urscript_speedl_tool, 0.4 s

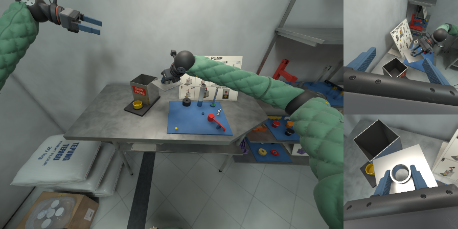R -28 334 658, -39 69 60, 83 0 55, 43. L -331 87 677, 90 32 30, 27 13 -95, 110. Base. Camera 540, 0 68 74, 100 0 0

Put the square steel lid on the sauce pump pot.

speedl(in_tool([0.150, -0.082, 0.103, 0.49, -0.01, -0.48]), a=5) # right
rq_move(178) # right
speedl(in_tool([0.000, 0.000, 0.000, 0.00, 0.00, 0.00]), a=5) # left
rq_move(0) # left
set_base([0.000, 0.000, 0.000])
